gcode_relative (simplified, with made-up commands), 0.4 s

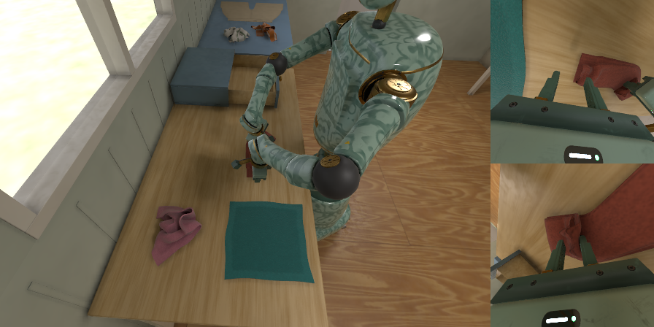R 378 8 33, -24 -41 -88, 42 78 -47, 28. L 394 238 73, 3 -26 -97, 9 -96 26, 47. Base. Camera 419 797 813, 3 -63 -77, -100 -6 2

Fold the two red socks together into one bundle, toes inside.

T1 G91 G1 X8.0 Y13.9 Z4.7
T2 G91 G1 X0.3 Y-4.6 Z-1.4 A0.9 B0.0 C-0.4 S47.2
